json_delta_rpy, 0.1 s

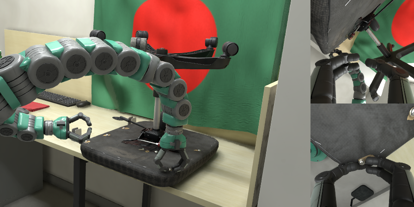R 648 -591 65, 0 0 -100, 65 -76 0, 14, tips 0 -16 129, 12 15 131, -12 15 130. L 680 -235 152, 58 -82 1, 58 42 70, 11, tips 0 15 130, 12 -13 131, -12 -14 131. Camera -406 -931 591, 90 36 -25, 39 -92 7

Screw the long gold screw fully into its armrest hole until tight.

{"right": {"position": {"x": 1.4, "y": -0.5, "z": 0.3}, "rotation": {"roll": 0.0, "pitch": 0.0, "yaw": 12.2}}, "left": {"position": {"x": 0.0, "y": 0.1, "z": 0.0}}}
